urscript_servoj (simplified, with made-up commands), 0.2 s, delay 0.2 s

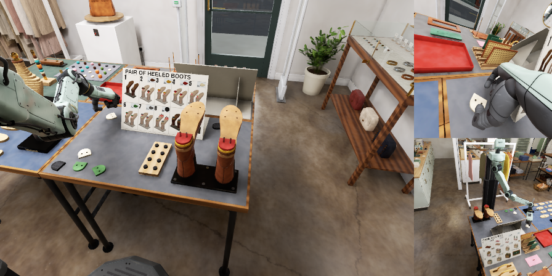R joints -36 36 58 -33 -75 79, 713 337 56, 11 15 -98, 81 -59 0, 32, tips 21 21 132, 21 92 133, 8 53 89, -13 48 80. Torso joints 659. Base. Camera -103 -450 714, 73 21 -65, 29 -96 1
servoj([-0.6251, 0.6328, 1.0190, -0.5744, -1.3061, 1.3707])
rq_move(184)
set_thumb([0.021, 0.021, 0.132])
set_index([0.021, 0.092, 0.133])
set_middle([0.008, 0.053, 0.089])
set_ring([-0.013, 0.048, 0.080])
set_torso([0.659])
set_base([0.000, 0.000, 0.0000])

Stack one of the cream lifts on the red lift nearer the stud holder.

servoj([-0.6379, 0.6663, 0.9119, -0.6116, -1.2981, 1.4938])
set_index([0.021, 0.091, 0.133])
set_middle([0.008, 0.053, 0.090])
